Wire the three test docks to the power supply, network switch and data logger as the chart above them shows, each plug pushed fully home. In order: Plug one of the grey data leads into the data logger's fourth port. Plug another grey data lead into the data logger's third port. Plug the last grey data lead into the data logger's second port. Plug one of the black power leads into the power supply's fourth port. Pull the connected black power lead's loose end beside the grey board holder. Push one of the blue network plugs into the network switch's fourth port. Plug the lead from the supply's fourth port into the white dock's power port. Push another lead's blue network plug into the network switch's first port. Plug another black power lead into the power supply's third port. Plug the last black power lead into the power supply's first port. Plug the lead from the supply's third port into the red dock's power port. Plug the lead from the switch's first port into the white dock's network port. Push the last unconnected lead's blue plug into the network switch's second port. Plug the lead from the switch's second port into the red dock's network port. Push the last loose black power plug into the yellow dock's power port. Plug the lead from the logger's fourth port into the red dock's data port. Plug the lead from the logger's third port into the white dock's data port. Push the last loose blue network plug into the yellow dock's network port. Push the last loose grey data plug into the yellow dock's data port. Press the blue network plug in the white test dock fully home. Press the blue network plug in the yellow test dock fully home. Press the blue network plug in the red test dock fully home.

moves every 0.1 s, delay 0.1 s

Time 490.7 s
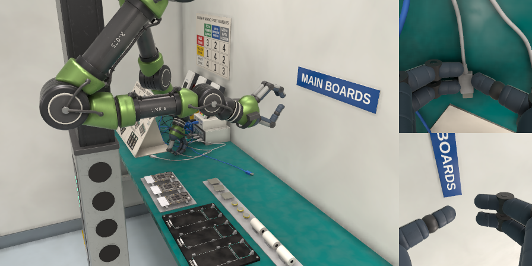C522 R558577493591481536482402493021t500480629i512518631m488519631e425563439 L471693645500600500440500420009t500515628i512489630m488488630e455585595

Lt500496499i500503499m500503499
Lt500499500i500501500m500501500
Lt500501500i500499500m500499500
Lt500502500i500498500m500498500
Lt500503500i500496500m500497500
Lt500504500i500495500m500496500
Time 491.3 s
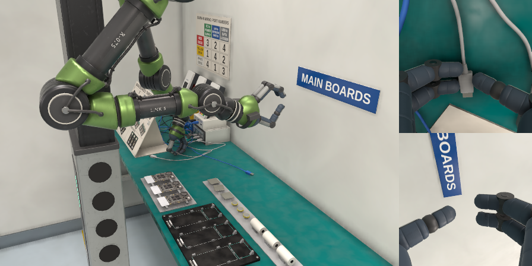C522 R558577493591481536482402493021t500480629i512518631m488519631e425563439 L471692645500600500440500420012t500516629i512489630m488487631e455585595

Lt500505500i500493500m500494500
Lt500503500i500494500
hold
hold
hold
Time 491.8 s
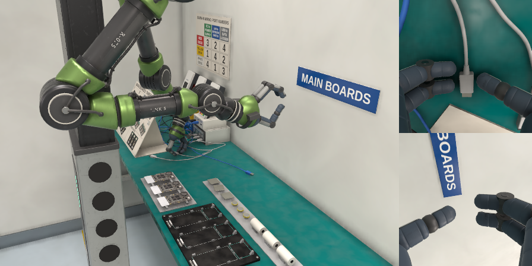C522 R558577493591481536482402493021t500480629i512518631m488519631e425563439 L471693645500600500440500420023t500521629i512481630m488480631e455585595

hold
L499498500501494500500
L498497500501489500500
L497499500501489500500
L496502500
L497503500
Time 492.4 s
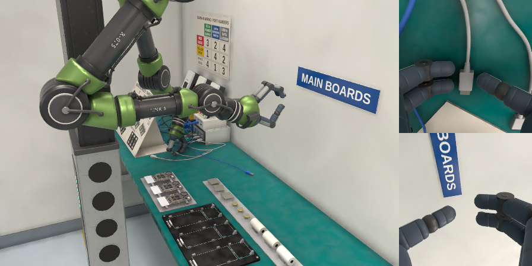C522 R558577493591481536482402493021t500480629i512518631m488519631e425563439 L470692645500600501447500415024t500521629i512480630m488480631e454585595

hold
hold
Lt500500501
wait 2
Lt500496501i500505501m500505500
hold
Lt500495500i500505500m500505500
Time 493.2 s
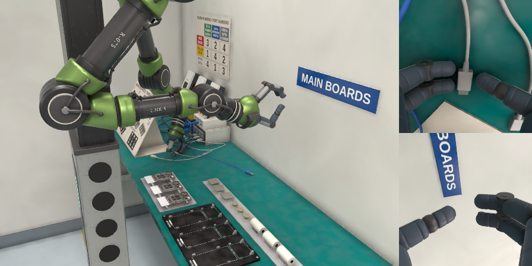C522 R558577493591481536482402493021t500480629i512518631m488519631e425563439 L470693645500600500449500414021t500520629i512482631m488482631e454585596

Lt500495500i500506500m500505500
Lt500495500i500506500m500505500
Lt500495500m500505500
Lt500499499i500501499m500501499
Lt500497498i500502498m500502498
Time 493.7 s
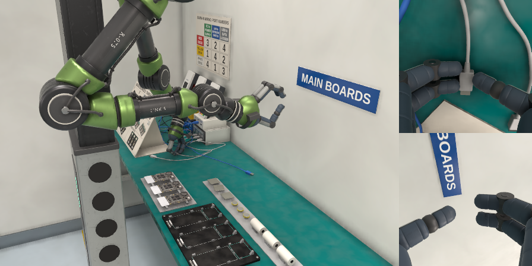C522 R558577493591481536482402493021t500480629i512518631m488519631e425563439 L470692645500600500449500414012t500516630i512488632m488487631e454585596

L501500501
L501496501t500496498i500503498
L500490500
L500484499i500502499
L499478499t500497499
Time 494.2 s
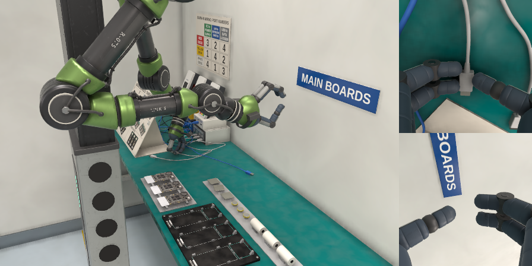C522 R558577494591481536482402493021t500480629i512518631m488519631e425563439 L470691645500600501449500414011t500516629i512488631m488487631e454585595

L500474499
L500473499
L500476499
L500482499
L499490499
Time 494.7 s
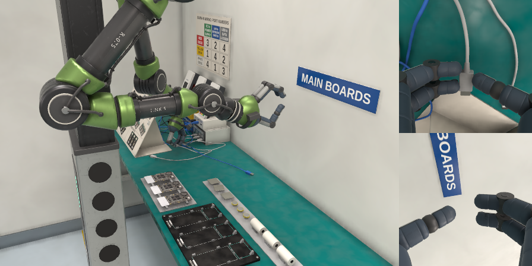C522 R558577493591481536482402493021t500480629i512518631m488519631e425563439 L470682645500600501449501414012t500516629i512487631m488487631e451588588

hold
hold
hold
L504492500505513497500i500503498
L507483501509526496500t500494497i500505497m500504498
L511475503509541496500
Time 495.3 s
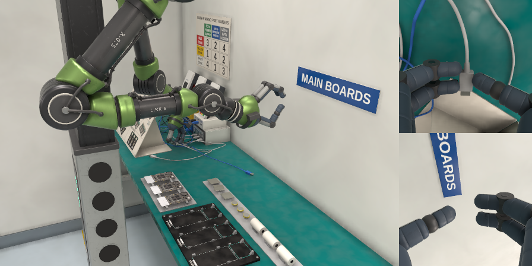C522 R558577493591481536482402493021t500480629i512518631m488519631e425563439 L470679645500600502447502415012t500516629i512487631m488487631e450588586

L514471506505548500500
L516472511499552504500
L517474515495552507500t500494497i500506497m500505498
L517478520494552507500m500506497
L516481523496553505500t500494497m500507497
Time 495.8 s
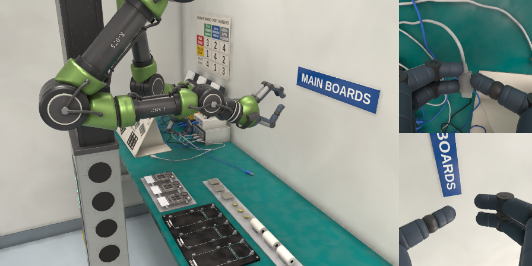C522 R558577493591481536482402493021t500480629i512518631m488519631e425563439 L476668649504600505406505467008t500514628i512489630m488487631e450589579

L515484527498554503500i500502499
L513485529500554501500t500495498i500502499m500508496
L513488533500553501500
L513492537501552500500
L514502541501551500500i500501500m500509495
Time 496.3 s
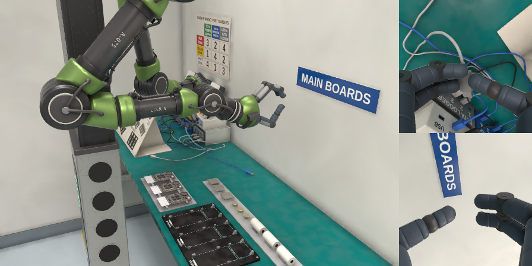C522 R558577493591481536482402493021t500480629i512518631m488519631e425563439 L482661660500600499409500542004t500512627i512494628m488487631e453589582

L516512542501549499500
L518521535500543499500
L518523526500535499500
L512518514501522499500
L506509506
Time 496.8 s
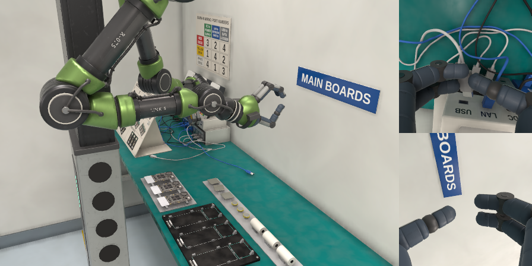C522 R558577493591481536482402493021t500480629i512518631m488519631e425563439 L488666676499600498455501589004t500512627i512495627m488487631e456587589

hold
hold
Lt500496499i500501500m500510494
L500500499
L502500500496503500500
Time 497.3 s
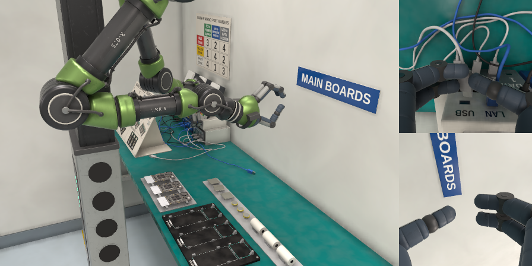C522 R558577493591481536482402493021t500480629i512518631m488519631e425563439 L490669678500600500464500593004t500512628i512495627m488487631e456586590

L505499502490507500500
L507498503487508500500
hold
hold
L500499499499501499500
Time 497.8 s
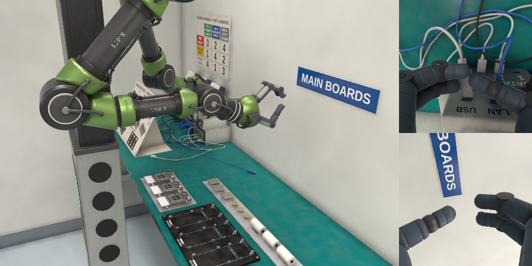C522 R558577493591481536482402493021t500480629i512518631m488519631e425563439 L492669679499599488470511595003t500512628i512496627m488487631e459584596

hold
hold
L500499499500500500500
L498498498
L488493492502500499500
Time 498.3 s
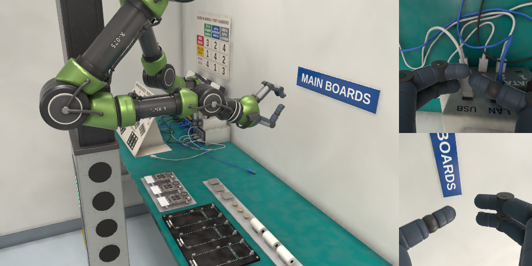C522 R558577493591481536482402493021t500480629i512518631m488519631e425563439 L492668678500599487471512595003t500512628i512496627m488487631e459584596

L478487484505497498500
L475484474506483499500
L479484467507468501500t500495498m500511494
L487488466505456503500
L492494468505450504500
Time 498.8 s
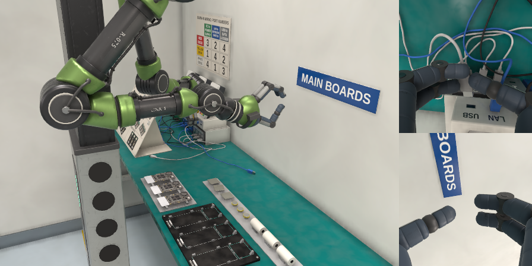C522 R558577494591481536482402493021t500480629i512518631m488519631e425563439 L486665673502600492463508592003t500512628i512496627m488487631e452588585

L494499471503448504500
L493505472502448504500
L490511472500448503500
L488517472500448502500
L486523472500448501500
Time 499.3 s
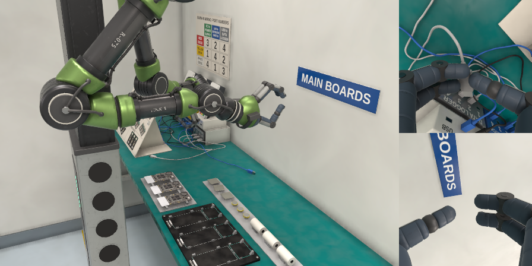C522 R558577493591481536482402493021t500480629i512518631m488519631e425563439 L482664659501600500408501539003t500512629i512496627m488487631e453589582

L484528472500448500500
L482535473499451500500
L481540474499454500500
L482544478499459500500
L485543482500464500500
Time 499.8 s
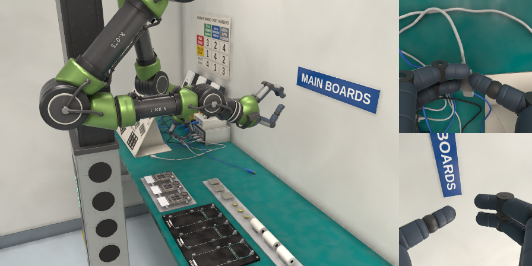C522 R558577493591481536482402493021t500480629i512518631m488519631e425563439 L476675649500600500404500473003t500512629i512496627m488487631e453588584

L490538488500473500500
L494529493500481500500
L497518496500490500500t500495498i500501500m500511492
L499508498500495500500
L500503499
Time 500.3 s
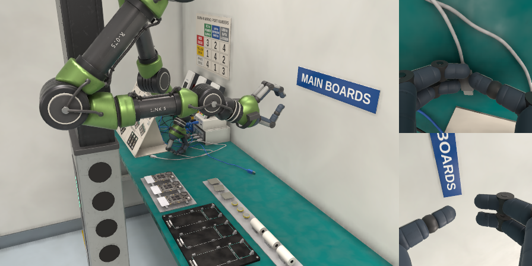C522 R558577493591481536482402493021t500480629i512518631m488519631e425563439 L471692643500600500425500434003t500512629i512496627m488488631e454587591

hold
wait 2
Lt500497499m500505498
Lt500500501m500501500
Lt500502500i500498500m500499500
Lt500503500i500497500m500497500
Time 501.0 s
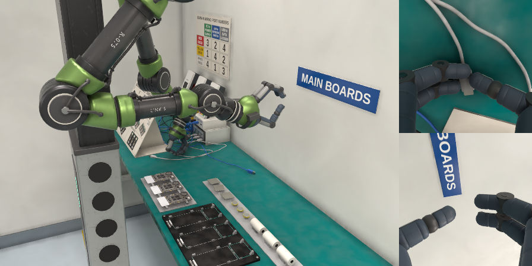C522 R558577493591481536482402493021t500480629i512518631m488519631e425563439 L471692643500600500426500433004t500513629i512497627m488488630e454586591

Lt500504500i500495500m500496500
Lt500508500i500486502m500491500
Lt500509501i500482504m500494501
Lt500506501i500481505
Lt500501500i500491503
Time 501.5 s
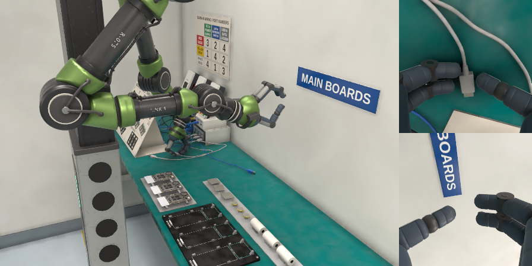C522 R558577493591481536482402493021t500480629i512518631m488519631e425563439 L472693643500600500426500433023t500522629i512483629m488480630e454586591

Lt500499500i500499501
hold
Li500503500
hold
hold
L499498500500490500500
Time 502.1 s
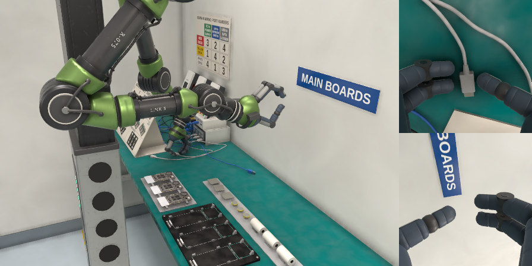C522 R558577493591481536482402493021t500480629i512518631m488519631e425563439 L472692643500600500426500433024t500521629i512480630m488480631e454586591

L497497500500481500500
L496499501500481500500
L496503501
L497504501500496500500
hold
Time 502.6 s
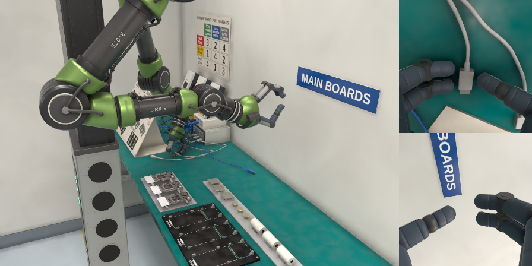C522 R558577493591481536482402493021t500480629i512518631m488519631e425563439 L471692643500600500439500421024t500521629i512480630m488480631e454586593

hold
Lt500500501
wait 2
Lt500496501i500505500m500505500
hold
Lt500496501i500505500m500505500
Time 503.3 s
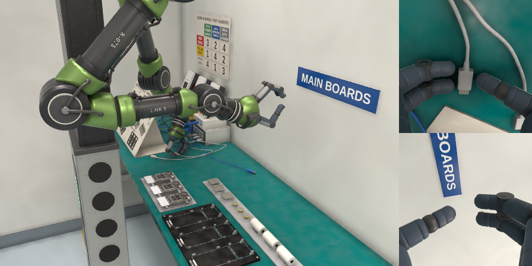C522 R558577493591481536482402493021t500480629i512518631m488519631e425563439 L470693643500600500440500420023t500520629i512481631m488480631e454586594

Lt500495500i500505500m500505500
Lt500495500i500505500m500505500
Lt500495500i500505500m500505500
Lt500499499i500501499m500501499
Lt500497498i500501498m500502498
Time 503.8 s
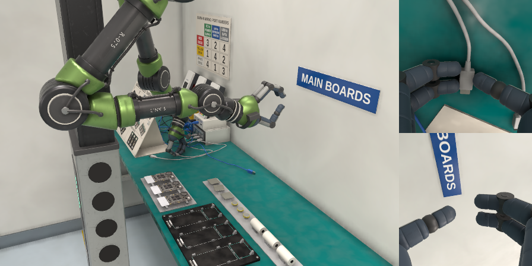C522 R558577493591481536482402493021t500480629i512518631m488519631e425563439 L470692643500600500440499420012t500517630i512487631m488487631e454586594

Li500502498
Lt500496499
L501498500t500496499
L500495500
L500490500
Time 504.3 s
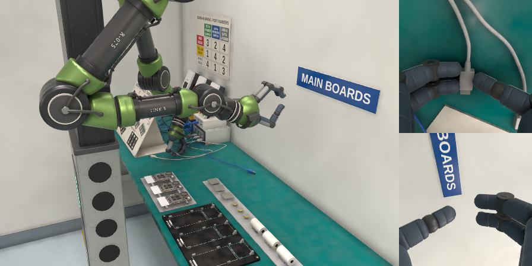C522 R558577493591481536482402493021t500480629i512518631m488519631e425563439 L470692643500600500440500420012t500516629i512487630m488487630e454586594

L500485499
L500479499
L500474499
L499473499
L500475499
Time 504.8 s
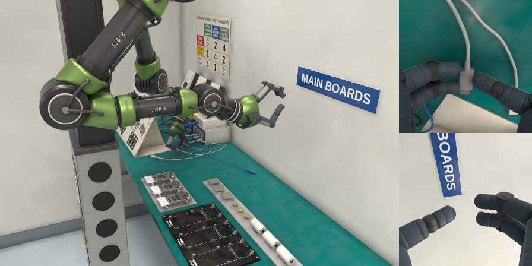C522 R558577493591481536482402493021t500480629i512518631m488519631e425563439 L470685643500600500440500420012t500516629i512487630m488487630e452587589

L500482499
hold
hold
hold
L499499500
hold
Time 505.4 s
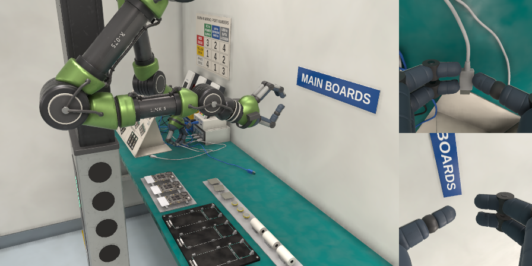C522 R558577493591481536482402493021t500480629i512518631m488519631e425563439 L470679643500600500439500420012t500516629i512487630m488487630e450588585

L500497500501502500500t500496498i500503499m500503499
L503491502505512498500t500493496i500505498m500505498
L507482504508524496500t500492495i500506497m500506497
L511474508507537497500
L514469512504545500500t500493496
L516470517499549504500i500507497
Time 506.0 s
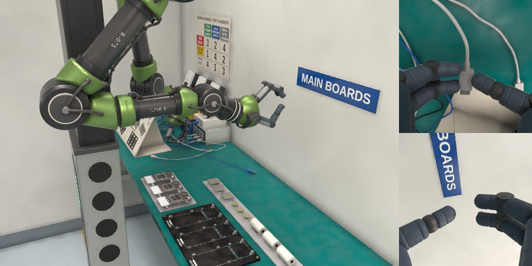C522 R558577493591481536482402493021t500480629i512518631m488519631e425563439 L472675645504600506424507436011t500515628i512487630m488487630e449590579

L517473521495550506500t500493497
L517478524495550506500
L515481526497550504500
L513485527499550502500
L512487528500550500500
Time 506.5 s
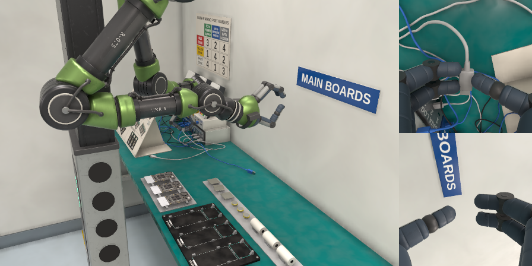C522 R558577493591481536482402493021t500480629i512518631m488519631e425563439 L479664654501600500400501502011t500515629i512487630m488487630e452589582

L512490531501550500500
L513494535501549500500
L515503539502548501500
L518513540503546501500
L519521534503540500500
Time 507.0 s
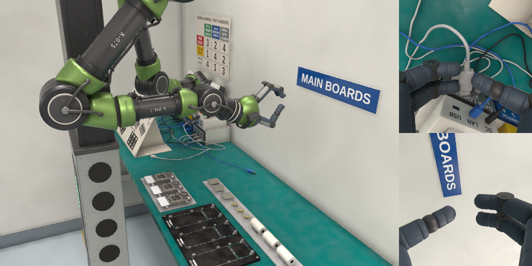C522 R558577493591481536482402493021t500480629i512518631m488519631e425563439 L484661668500600500426500568011t500515629i512487630m488487630e453588584

L519523525503532499500
L513517513502520499500
L507509505
hold
hold
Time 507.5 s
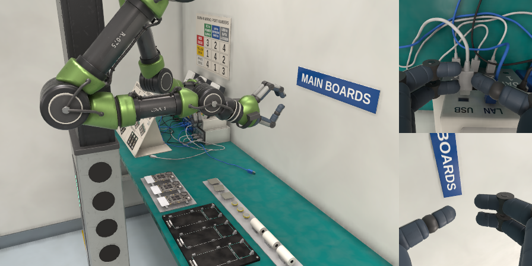C522 R558577494591481536482402493021t500480629i512518631m488519631e425563439 L491668678499600502461497592011t500515629i512487630m488487630e456587590

hold
hold
hold
L504500501498500501500
L507500503495501501500t500494497m500505498
L509499504
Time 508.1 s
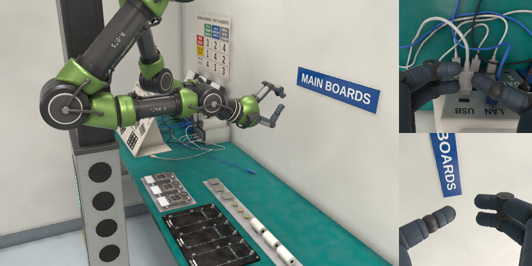C522 R558577493591481536482402493021t500480629i512518631m488519631e425563439 L491669678500600502461498592011t500515629i512487630m488487630e456587590

L508499503i500506496
L506499502499500500500t500495498
L505499502
L503499501
Li500505497m500504498
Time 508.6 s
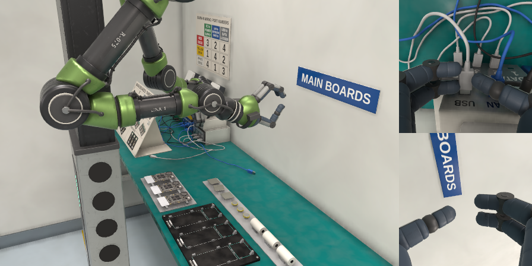C522 R558577493591481536482402493021t500480629i512518631m488519631e425563439 L494669680499600498462501592011t500515629i512487630m488487630e459585594

hold
hold
L504498501501500501500
L505498501503500501500
L505498501
